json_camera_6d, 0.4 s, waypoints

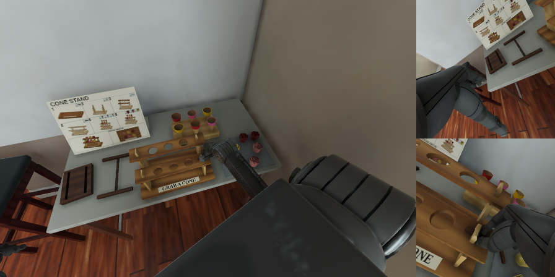R -14 86 747, -23 65 73, -25 -76 60, 0, tips 13 31 104, 13 50 105, 6 38 52, -9 36 47, -18 35 43. L -472 322 399, 0 62 78, 57 64 -51, 81, tips 13 10 103, 18 -89 104, 3 -89 105, -11 -90 102, -24 -88 86. Base. Head -34 52. Camera 775, 0 -62 -78
{"right": {"position": [-0.014, 0.086, 0.747], "rotation": [-0.941, 0.046, -0.334, -0.250, -0.761, 0.599], "gripper": 0.000, "thumb": [0.013, 0.031, 0.104], "index": [0.013, 0.050, 0.105], "middle": [0.006, 0.038, 0.052], "ring": [-0.009, 0.036, 0.047], "little": [-0.018, 0.035, 0.043]}, "left": {"position": [-0.472, 0.322, 0.399], "rotation": [0.824, -0.444, 0.351, 0.566, 0.645, -0.514], "gripper": 0.081, "thumb": [0.013, 0.010, 0.103], "index": [0.018, -0.089, 0.104], "middle": [0.003, -0.089, 0.105], "ring": [-0.011, -0.090, 0.102], "little": [-0.024, -0.088, 0.086]}, "base": [0.000, 0.000, 0.000], "head": [-0.602, 0.899]}

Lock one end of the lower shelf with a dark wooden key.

{"right": {"position": [-0.014, 0.086, 0.748], "rotation": [-0.941, 0.046, -0.335, -0.250, -0.761, 0.599], "gripper": 0.005, "thumb": [0.013, 0.027, 0.104], "index": [0.013, 0.053, 0.105], "middle": [0.006, 0.038, 0.052], "ring": [-0.009, 0.035, 0.047], "little": [-0.018, 0.035, 0.042]}, "left": {"position": [-0.472, 0.322, 0.399], "rotation": [0.824, -0.443, 0.352, 0.566, 0.645, -0.514], "gripper": 0.081, "thumb": [0.013, 0.010, 0.103], "index": [0.018, -0.089, 0.104], "middle": [0.003, -0.089, 0.105], "ring": [-0.011, -0.090, 0.102], "little": [-0.024, -0.088, 0.086]}, "base": [0.000, 0.000, 0.000], "head": [-0.599, 0.900]}
